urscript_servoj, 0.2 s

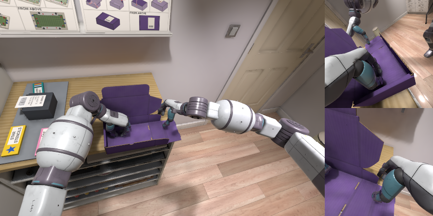R joints 78 46 -62 111 36 -72 81, 759 -125 923, 8 31 -95, 97 -26 0, 59, tips 21 18 153, 30 97 154, 6 97 154. L joints 86 32 -59 74 97 -84 -70, 779 117 903, 1 1 -100, 24 97 1, 11, tips 21 -42 152, 30 -74 154, 6 -72 153. Torso joints 468. Base. Camera 330 243 1630, 52 -42 -74, -50 -86 14
servoj([1.3546, 0.8000, -1.0758, 1.9328, 0.6271, -1.2520, 1.4118]) # right
rq_move(129) # right
set_thumb([0.021, 0.018, 0.153]) # right
set_index([0.030, 0.097, 0.154]) # right
set_middle([0.006, 0.097, 0.154]) # right
servoj([1.5010, 0.5613, -1.0279, 1.2900, 1.6959, -1.4603, -1.2220]) # left
rq_move(232) # left
set_thumb([0.021, -0.042, 0.152]) # left
set_index([0.030, -0.074, 0.154]) # left
set_middle([0.006, -0.072, 0.153]) # left
set_torso([0.468])
set_base([0.000, 0.000, 0.0000])

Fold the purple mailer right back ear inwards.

servoj([1.3589, 0.7947, -1.0758, 1.9258, 0.6287, -1.2536, 1.4085]) # right
rq_move(130) # right
set_thumb([0.022, 0.019, 0.153]) # right
set_middle([0.006, 0.098, 0.154]) # right
servoj([1.4840, 0.5572, -1.0294, 1.2717, 1.6975, -1.4499, -1.2487]) # left
rq_move(255) # left
set_thumb([0.022, -0.053, 0.149]) # left
set_index([0.030, -0.069, 0.153]) # left
set_middle([0.006, -0.071, 0.153]) # left
set_torso([0.467])
set_base([0.000, 0.000, -0.0001])
